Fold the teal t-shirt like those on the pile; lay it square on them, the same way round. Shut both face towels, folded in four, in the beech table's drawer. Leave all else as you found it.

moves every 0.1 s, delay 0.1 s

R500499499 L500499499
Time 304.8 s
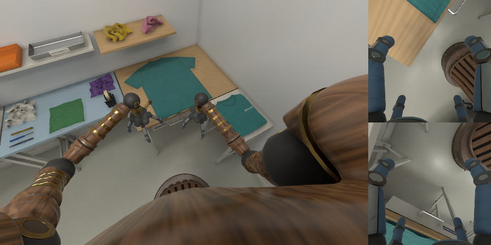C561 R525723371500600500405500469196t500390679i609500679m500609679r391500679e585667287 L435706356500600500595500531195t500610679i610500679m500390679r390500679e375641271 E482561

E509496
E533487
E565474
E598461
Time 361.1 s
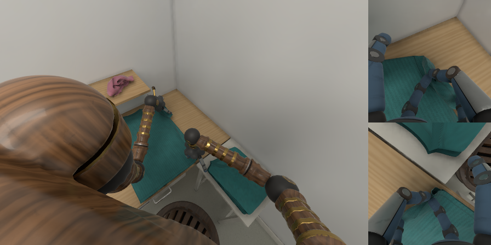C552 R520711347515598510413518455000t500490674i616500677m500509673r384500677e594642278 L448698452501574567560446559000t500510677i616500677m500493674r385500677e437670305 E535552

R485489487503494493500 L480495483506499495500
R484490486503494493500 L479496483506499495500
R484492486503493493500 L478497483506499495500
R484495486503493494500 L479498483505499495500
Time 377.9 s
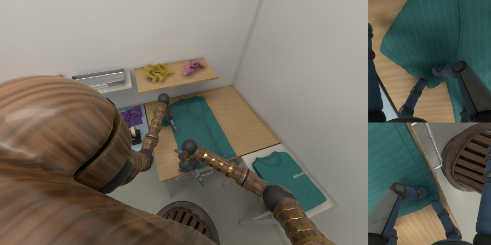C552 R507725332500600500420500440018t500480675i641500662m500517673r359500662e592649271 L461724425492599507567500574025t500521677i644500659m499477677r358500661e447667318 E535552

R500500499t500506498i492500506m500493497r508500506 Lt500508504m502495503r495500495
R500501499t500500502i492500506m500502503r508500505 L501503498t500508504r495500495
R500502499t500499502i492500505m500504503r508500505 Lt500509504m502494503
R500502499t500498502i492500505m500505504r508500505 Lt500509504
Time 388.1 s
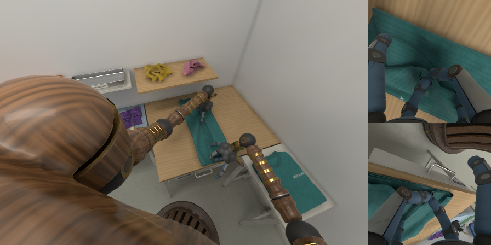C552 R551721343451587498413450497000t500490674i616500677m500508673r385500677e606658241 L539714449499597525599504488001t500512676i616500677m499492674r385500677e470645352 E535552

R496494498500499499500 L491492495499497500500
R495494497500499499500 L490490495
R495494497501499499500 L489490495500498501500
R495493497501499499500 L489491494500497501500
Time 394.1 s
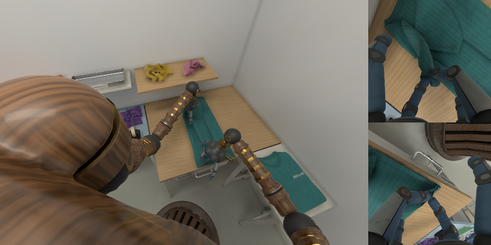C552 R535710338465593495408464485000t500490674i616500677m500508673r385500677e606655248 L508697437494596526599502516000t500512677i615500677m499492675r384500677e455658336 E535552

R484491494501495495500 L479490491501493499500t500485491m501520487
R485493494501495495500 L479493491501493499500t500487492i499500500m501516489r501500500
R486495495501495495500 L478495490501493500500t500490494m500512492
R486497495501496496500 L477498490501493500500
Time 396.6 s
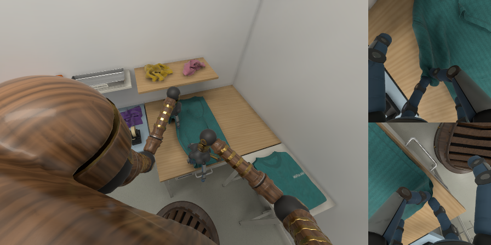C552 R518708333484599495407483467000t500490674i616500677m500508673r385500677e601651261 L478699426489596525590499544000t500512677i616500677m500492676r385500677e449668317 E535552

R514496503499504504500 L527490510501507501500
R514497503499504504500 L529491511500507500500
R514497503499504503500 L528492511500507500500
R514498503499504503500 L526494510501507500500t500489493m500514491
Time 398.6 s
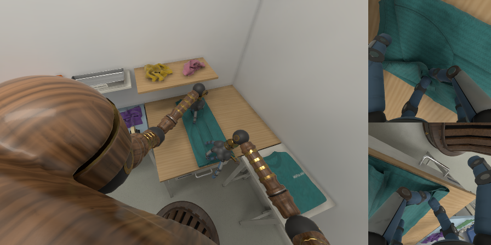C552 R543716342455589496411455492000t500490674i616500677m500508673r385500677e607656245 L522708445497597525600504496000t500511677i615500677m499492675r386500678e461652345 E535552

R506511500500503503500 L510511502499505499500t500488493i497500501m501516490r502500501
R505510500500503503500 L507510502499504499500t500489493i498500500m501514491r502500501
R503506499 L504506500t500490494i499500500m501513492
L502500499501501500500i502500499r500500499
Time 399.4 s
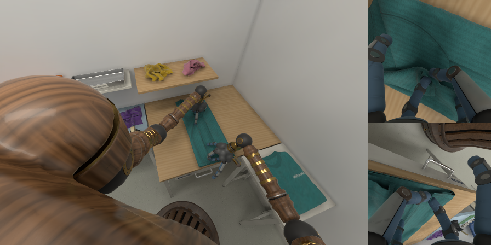C552 R546721343450587498413450497000t500490674i616500677m500508673r385500677e605658242 L527714446499597524599504488000t500511677i614500677m499492676r386500677e463650347 E535552

R501499499t500516489m500476482 L502499498t500494497m501507496
Rt500513492m500480486 L502499498t500496498i508500497m501504498r492500497
R501499499t500511493m500482488 L502499499t500501500i517500491m501497501r483500491
R501499499t500507496i506500497m500487492r493500497 L502499499t500507501i522500487m501490503r478500487
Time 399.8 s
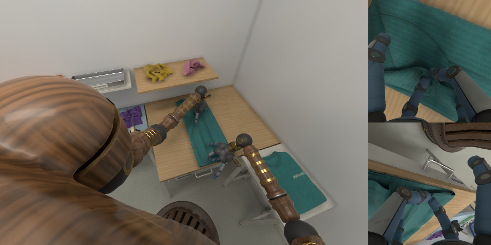C552 R546721343450587498413450497000t500490674i616500677m500508673r385500677e605658242 L527714446499597524599504488001t500512678i619500676m499491676r381500676e463650347 E535552

R501499499t500498501i516500491m499500500r483500491 L503498498t500504501i522500485m501492503r478500485
R501499499t500488504i522500487m500513505r477500486 Lt500509501i515500489m501488502r485500488
R502499499t500490505i519500488m500513506r481500488 L502498498t500503501i510500492m500496501r490500492
Rt500486503i513500491m500518505r485500489 L502499499t500507500m500492500
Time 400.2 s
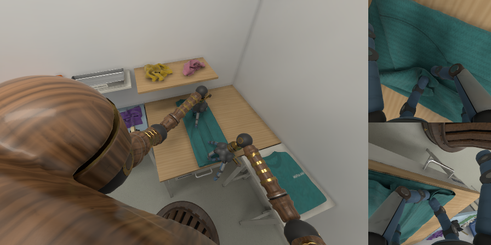C552 R547721343450587498413450497010t500483677i632500667m500513675r367500668e605658242 L528714446499597524599504488018t500519679i643500660m500481678r358500661e464650347 E535552

R501500499i509500493m500511502r490500492 L502499499t500506500m500494500
Ri507500495 Lt500505500
Rt500496501i505500496m500502500 L501498498
Rt500496502
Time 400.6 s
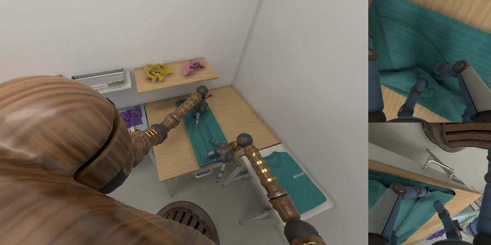C552 R547721343450587498413450497032t500476677i645500658m500527679r355500658e606658242 L529714446499597524599504488031t500526679i646500658m500475678r354500657e464649347 E535552

Rt500495502
Ri503500497
Rt500495502 L500499499
R501499499t500492502m500502500 Lt500502500m500498501
R502494499t500491503 L505492498t500503500m500497501
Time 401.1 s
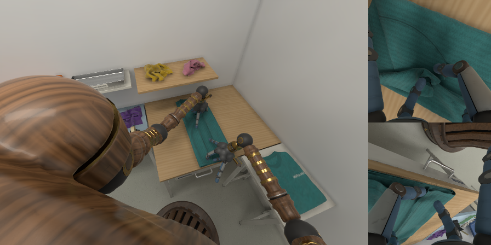C552 R547721343450587498413450497033t500475678i644500660m500527679r354500658e606658242 L529714446499597524599504488032t500526679i646500658m500474679r354500658e464649347 E535552

R504487500 L510484498t500501500m500498500
R507483501t500492502m500504500 L512480496499500500500t500505500m500495500
R509483501501499499500t500498499 L510480493499499500500t500504500
R512484501501498496500t500502498 L506481487499496500500
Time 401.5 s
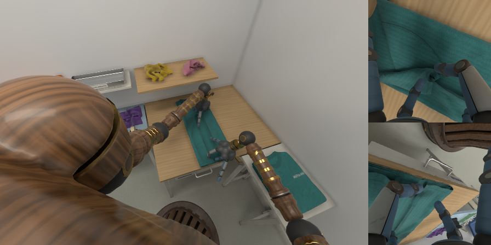C552 R549716343450587498413450497044t500466680i644500659m500529679r354500658e607657243 L533709445499597524599504488037t500528679i646500658m500472679r354500658e466648349 E535552

R515485501501496493500 L503482480497492500500e502499500
R519486501501495491500 L502484474496491499500
R521487502501495490500 L500485471496491499500
R515491500501497493500t500501500 L500490478497493500500
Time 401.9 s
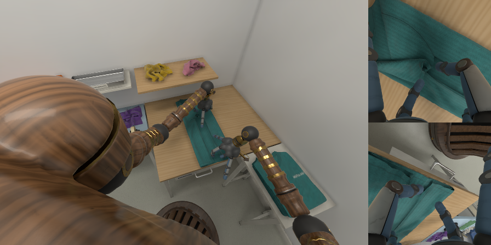C552 R557710345461592497408461491045t500467679i644500659m500532679r354500658e612653245 L534701436498598519600502499044t500532679i646500658m500468679r354500658e466649347 E535552

R506497499
L500499498
R500500499
R500499499
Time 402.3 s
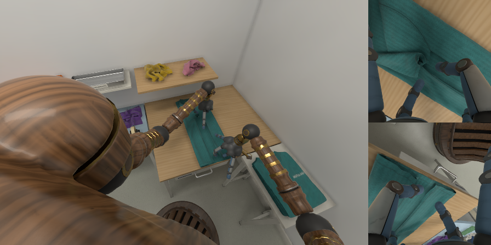C552 R560708345465594497407465489044t500468679i644500659m500532679r354500658e614650247 L534699432497598517600503504044t500532679i646500658m500468679r354500658e466651345 E535552

L499499498499503501500
L498499498499507501500t500499500
L497498498500509501500
L497499498500510501500
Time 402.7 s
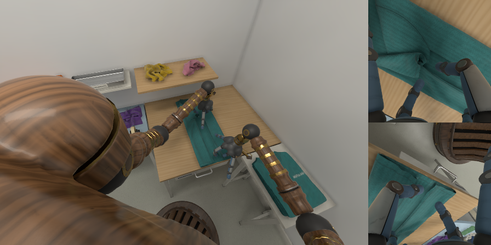C552 R560708345465594497407465489044t500468679i644500659m500532679r354500658e614650247 L534700432497599517600504497044t500531679i646500658m500468679r354500658e466651346 E535552

L497499498499511502500
L497500498499511502500m500501500
L497500498499512501500
L496500498499512501500e494496505
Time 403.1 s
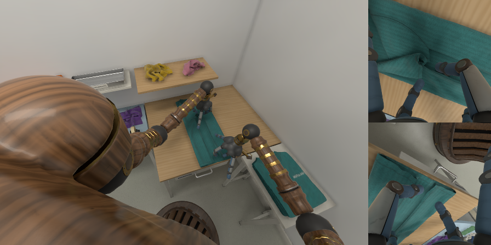C552 R560708345465594497407465489044t500468679i644500659m500532679r354500658e614650247 L532700432497599516598506480043t500531679i646500658m500469679r354500658e464651346 E535552

L495499498500512502500
L495499498499513502500t500499500m500501500
L495501498499514502500
L495501499499514502500
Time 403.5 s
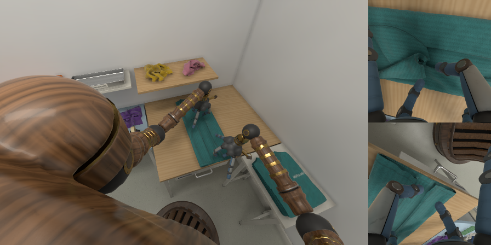C552 R560708345465594497407465489044t500468679i644500659m500532679r354500658e614650247 L530700431498599515592508461042t500531679i646500658m500469679r354500658e461650346 E535552

L495501498499514502500
L495500498499514502500t500499500m500501500
L495501498499514502500
L494501499499515502500e493496506
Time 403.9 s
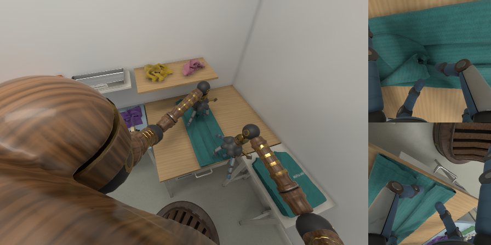C552 R560709345465594497407465489044t500468679i644500659m500532679r354500658e614650247 L528701431498599514581510442040t500530679i646500658m500470679r354500658e458650347 E535552

L494501498499515502500e492496506
L494501498499515502500m500501500e494496504
L493501499499515502500e494496503
L493502498499515502500e494497503
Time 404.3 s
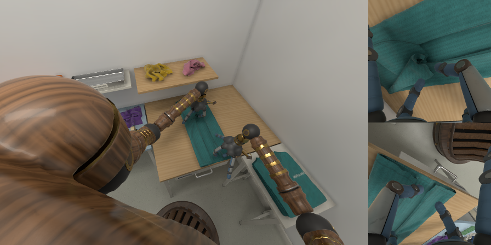C552 R560708345465594497407465489044t500468679i644500659m500532679r354500658e614651247 L525702431498599514564512424039t500529679i646500658m500471679r354500658e455649348 E535552

L492503498500515502500e493498502
L492504498500515502500
L491505498499515501500
L491507498499515501500t500499500
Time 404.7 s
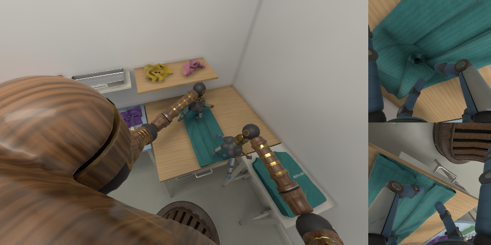C552 R560708345465594497407465489044t500468679i644500659m500532679r354500658e614650247 L522704431498599513544513411038t500529679i646500658m500471679r354500658e451649348 E535552

L490508499500514502500
L491508499500514502500
L492508500499514501500
L493509501499513501500
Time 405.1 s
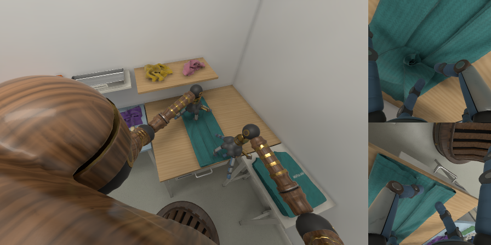C552 R560708345465594497407465489044t500468679i644500659m500532679r354500658e614650247 L518708431499599513523513404037t500528679i646500658m500471679r354500658e447650347 E535552

L496509501500512501500
L497509502500511501500e497495506
L497509503499508501500
L498510505499505501500
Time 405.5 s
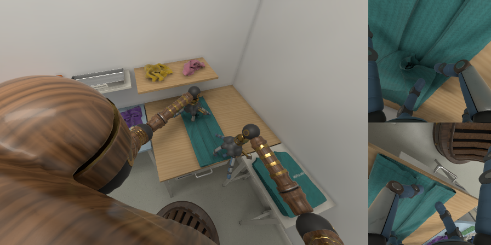C552 R560708345465594497407465489044t500468679i644500659m500532679r354500658e614650247 L516713432500599512505512401037t500528679i646500658m500471679r354500658e445649347 E535552

L499511506499503500500
L499511507499502500500
L499511507499502500500
L500511507499503500500
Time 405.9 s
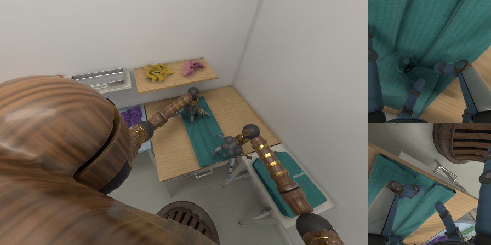C552 R560708345465594497407465489044t500468679i644500659m500532679r354500658e615650247 L515718435499600510500510400037t500528679i646500658m500471679r354500658e446647350 E535552

L500507504
hold
L500498499500500500500
hold
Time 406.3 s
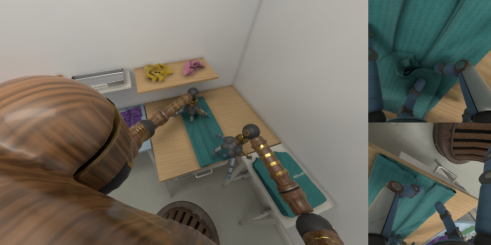C552 R560708345465594497407465489044t500468679i644500659m500532679r354500658e614650247 L515721437500600509498509400037t500528679i646500658m500471679r354500658e447646351 E535552

hold
L500499498
L500500498
L500500499
L500501499
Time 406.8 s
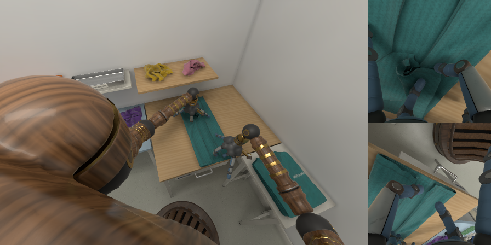C552 R560708345465594497407465489044t500468679i644500659m500532679r354500658e615650247 L515721437500600508498508400037t500528679i646500658m500471679r354500658e448646351 E535552

L500501499
hold
L500500499
hold
L500500499
hold
Lt500498500m500502500
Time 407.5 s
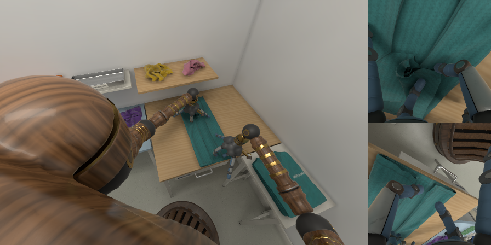C552 R560708345465594497407465489044t500468679i644500659m500532679r354500658e615650247 L515722438500600508498508400037t500528679i646500658m500472679r354500658e448646351 E535552

L500500498t500496498i499500500m500506497
Lt500492496i496500503m500513494r504500503
L500501498t500489495i492500507m500517492r508500507
Li492500506m500512494r508500507
Lt500496498i492500506m500506497r508500506
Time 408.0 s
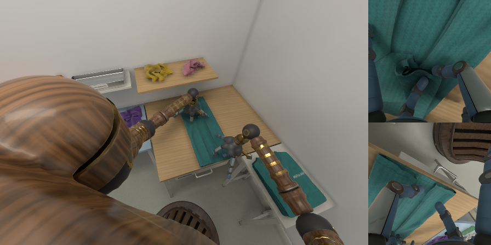C552 R560708345465594497407465489044t500468679i644500659m500532679r354500658e615650247 L515723437500600508498508400019t500521675i642500660m500482674r357500661e448646351 E535552

Lt500500501i492500506m500499502r508500506
L500499499t500503503i492500505m500495504r508500506
L500500499t500504503i492500505m500493504r508500505
L500500499i493500504m500495503r504500502
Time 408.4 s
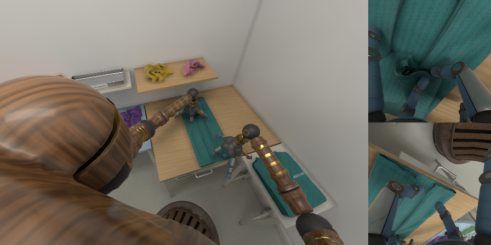C552 R560708345465594497407465489044t500468679i644500659m500532679r354500658e615650247 L515723437500600508498508400013t500518676i631500669m500485674r367500669e448646351 E535552

Lt500503502m500496503r498500498
L500500498t500503502i502500499m500497502r498500498
Li506500496m500497502r496500497
Li509500494r495500497
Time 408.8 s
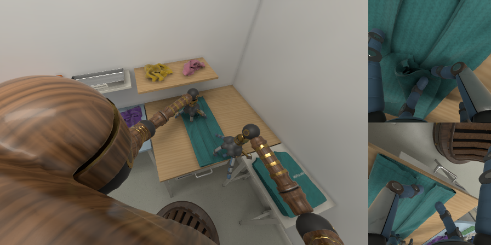C552 R560708345465594497407465489044t500468679i644500659m500532679r354500658e615650247 L515723437500600509498509400017t500518676i628500671m500482676r369500669e448646351 E535552

L500501499t500504502i508500495m500497502r494500496
Li507500495m500497502r494500496
L500500498i512500491m500496502r489500491
Lt500504503m500496502
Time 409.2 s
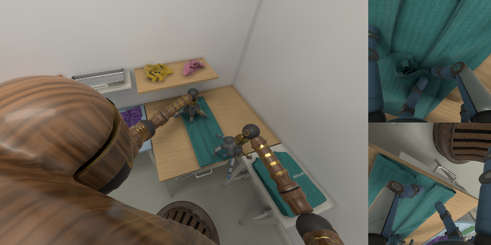C552 R560708345465594497407465489044t500468679i644500659m500532679r354500658e615650247 L515723438500600509498508400018t500519676i637500665m500481677r363500665e448646351 E535552

Lm500498502
L500501497t500501501i501500499m500503499r498500498
L500501497t500495497i497500503m500512494r505500504
Lt500491495i493500506m500517491r508500506
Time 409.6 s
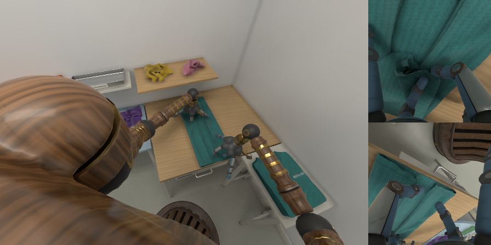C552 R560708345465594497407465489044t500468679i644500659m500532679r354500658e615650247 L515723437500600509498509400017t500518677i645500659m500481677r355500658e448646351 E535552

Li490500508m500515492r508500506
L500499498t500490494i491500507m500515490r508500506
L500499498t500492496i492500506m500511493r508500506
Lt500493497i493500505m500510494r508500505
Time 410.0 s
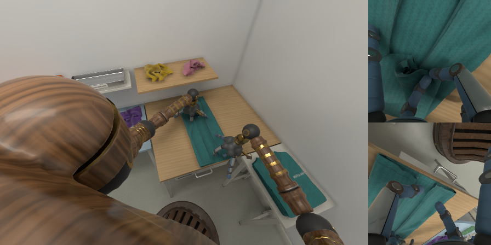C552 R560708345465594497407465489044t500468679i644500659m500532679r354500658e615650247 L515724437500600508498508400000t500512673i635500667m500493672r364500665e448646351 E535552

L500500498t500494497i493500504m500509495r508500505
Lt500495497m500508495r508500505
L500500499t500496498i496500502m500506497r508500505
Lt500497499i494500503m500504498r509500505
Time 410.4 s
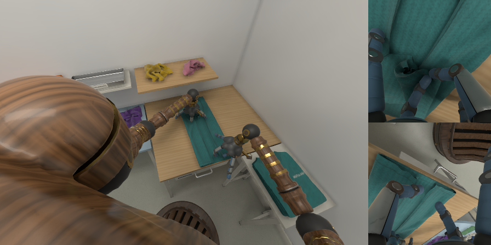C552 R560708345465594497407465489044t500468679i644500659m500532679r354500658e615650247 L515724437500600509498508400000t500512674i627500672m500492672r374500672e448646351 E535552

Lt500498500i493500504m500503499r509500504
Lt500499500i493500503m500502500r507500503
Li495500502m500503499
Lt500495497i496500502m500507496r501500501
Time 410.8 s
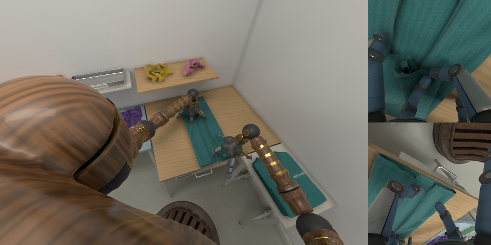C552 R560708345465594497407465489044t500468679i644500659m500532679r354500658e615650247 L515724437500600508498508400001t500512675i620500675m500492673r384500676e448646351 E535552

L500501498t500494497i497500501m500508495
Lt500488493m500516489r499500500
L500500498t500486491m500519486
Lt500482488i498500501m500525481r501500500
L500500498t500482487m500526480
Li498500501
Lt500482487
L500500497
hold
Li498500501
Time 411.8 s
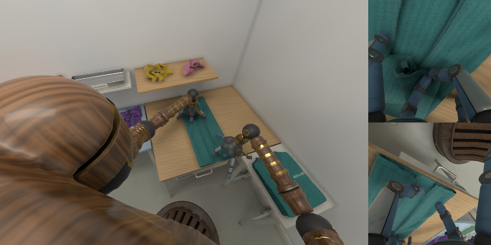C552 R560708345465594497407465489044t500468679i644500659m500532679r354500658e615650247 L515724437500600509498509400000t500511674i618500676m500492673r384500677e448647350 E535552

L500501498
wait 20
L500500498
L500497498502500501500
L501493498505500501500
L501490499506500500500
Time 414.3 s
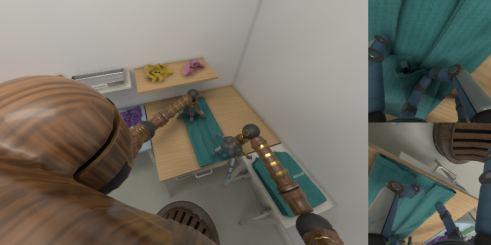C552 R560708345465594497407465489044t500468679i644500659m500532679r354500658e615650247 L515723436500600510498510400000t500511674i617500676m500492673r384500677e448647350 E535552

L501487500506500500500
L502487501507500500500
L503488501507500500500
L504489502507500500500
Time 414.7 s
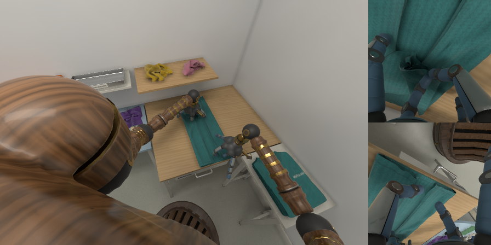C552 R560708345465594497407465489044t500468679i644500659m500532679r354500658e615650247 L516719437500598519498519402000t500511674i616500677m500492673r384500677e445650346 E535552

L505488503508500500500
L505487504508501500500
L506487505508501500500
L507487507508501500500
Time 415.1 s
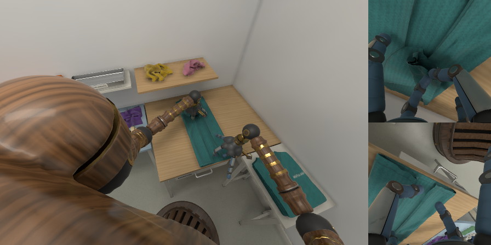C552 R560708345465594497407465489044t500468679i644500659m500532679r354500658e615650247 L518714439500595530498530405000t500511674i616500677m500492673r384500677e444651344 E535552

L508487508508502500500e500497504
L506491506
L502496501502500499500
hold
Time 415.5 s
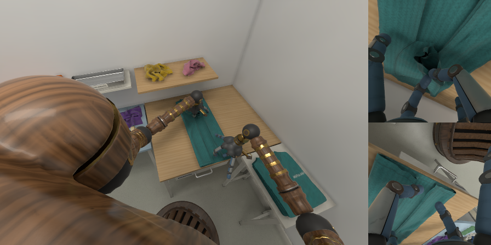C552 R560708345465594497407465489044t500468679i644500659m500532679r354500658e615650247 L521709443501592539496539408000t500511674i616500677m500492673r384500677e443651345 E535552

hold
L500499499
hold
L503497502502501500500
L506494505505501500500
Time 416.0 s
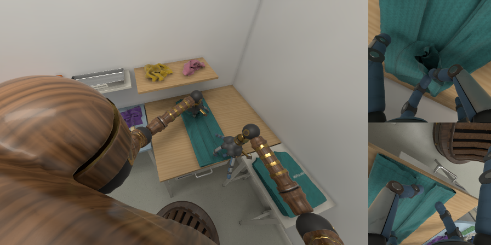C552 R560708345465594497407465489044t500468679i644500659m500532679r354500658e615650247 L521709443502592540496540408000t500511674i616500677m500492673r384500677e443651344 E535552

L508493507506501500500
L509493508506501500500
L509494509507502500500
L509496510507502500500
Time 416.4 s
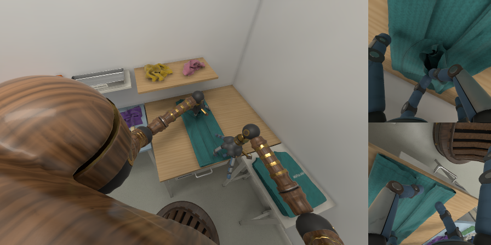C552 R560708345465594497407465489044t500468679i644500659m500532679r354500658e615650247 L524707447502589546495546412000t500511675i616500677m500493673r384500677e445651345 E535552

L511498511506502499500
L511500512506502499500e506494508
L511502513506502499500
L511502513506502499500
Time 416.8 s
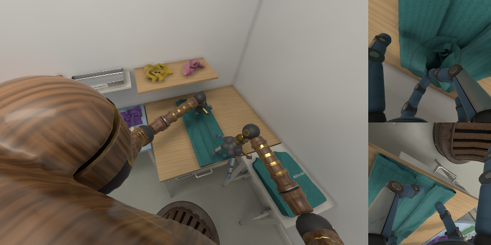C552 R560708345465594497407465489044t500468679i644500659m500532679r354500658e615650247 L529707453504584554493554416000t500511675i616500677m500493673r384500677e446650346 E535552

L512503512505502499500
L512504512505502500500
L511504511505502500500
L510505510504502499500
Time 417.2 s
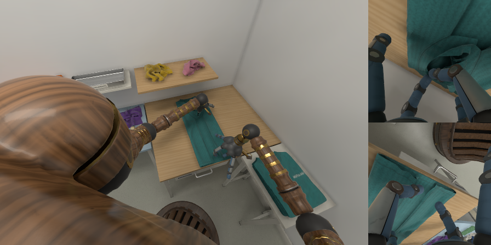C552 R560708345465594497407465489044t500468679i644500659m500532679r354500658e614650247 L534709460506580560491561421000t500511675i616500677m500493673r384500677e450648349 E535552

L509506509503501499500
L509508508
L508509507502501500500
L507509506
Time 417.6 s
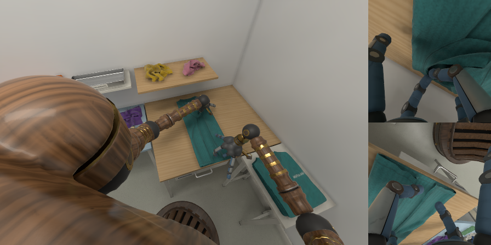C552 R560708345465594497407465489044t500468679i644500659m500532679r354500658e614650247 L538712464508577563490564424000t500511675i616500677m500493673r384500677e455647351 E535552

L507508505502501499500
L505507504
L503503501
L501500500
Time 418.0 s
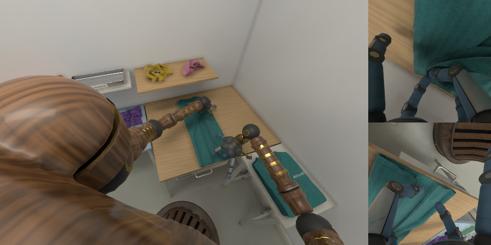C552 R560708345465594497407465489044t500468679i644500659m500532679r354500658e614650247 L541716467509576565490565425000t500511675i616500677m500493673r384500677e458646352 E535552

L500498499
hold
hold
hold
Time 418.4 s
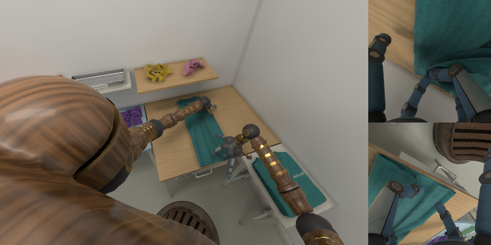C552 R560708345465594497407465489044t500468679i644500659m500532679r354500658e614650247 L541717468509576565489566425000t500511675i616500677m500493673r384500677e459646352 E535552

L499499498
Lt500483489m500523483e501497504
L499499498t500486491m500520486
L499498498t500487492m500518488
L499499496t500492495i507500497m500511493r492500496
